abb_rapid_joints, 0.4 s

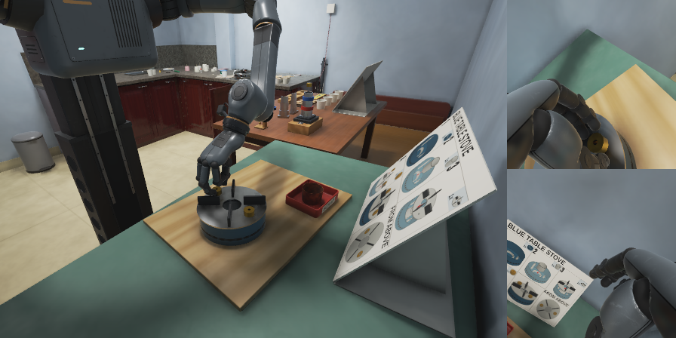R joints 111 35 -66 66 -103 90 -126, 598 69 557, 0 0 -100, 100 0 0, 96, tips 17 -13 122, 29 106 123, 6 107 125, -18 107 121. L joints 85 45 -122 94 -23 19 88, 447 1 95, 0 1 -100, 10 99 1, 29, tips 17 -24 123, 26 -69 125, 6 -69 124, -13 -40 66. Torso joints 779. Camera 823 -386 424, -50 73 -47, 83 56 -1
T_ROB_R: MoveAbsJ [110.7,35.4,-66.3,66.3,-102.7,89.6,-125.8], vmax, fine, tool0;
T_ROB_R: g_MoveTo 96.0;
T_ROB_R: Set_thumb [16.8,-12.7,121.9];
T_ROB_R: Set_index [29.1,106.0,123.5];
T_ROB_R: Set_middle [5.6,107.0,124.6];
T_ROB_R: Set_ring [-18.0,106.8,121.1];
T_ROB_L: MoveAbsJ [85.0,44.7,-122.5,94.3,-22.5,19.3,88.3], vmax, fine, tool0;
T_ROB_L: g_MoveTo 28.6;
T_ROB_L: Set_thumb [17.0,-24.3,123.0];
T_ROB_L: Set_index [25.6,-69.4,124.6];
T_ROB_L: Set_middle [5.6,-69.4,124.3];
T_ROB_L: Set_ring [-13.1,-40.3,66.3];
Set_torso [779.5];

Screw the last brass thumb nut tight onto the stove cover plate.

T_ROB_R: MoveAbsJ [110.9,35.2,-66.3,66.0,-102.7,89.7,-126.0], vmax, fine, tool0;
T_ROB_L: MoveAbsJ [93.1,42.3,-132.6,116.2,0.3,-33.8,117.1], vmax, fine, tool0;
T_ROB_L: g_MoveTo 28.7;
T_ROB_L: Set_thumb [17.6,-24.2,123.1];
T_ROB_L: Set_index [25.4,-70.1,124.5];
T_ROB_L: Set_middle [5.6,-69.8,124.3];
T_ROB_L: Set_ring [-13.2,-40.3,66.5];
Set_torso [778.0];
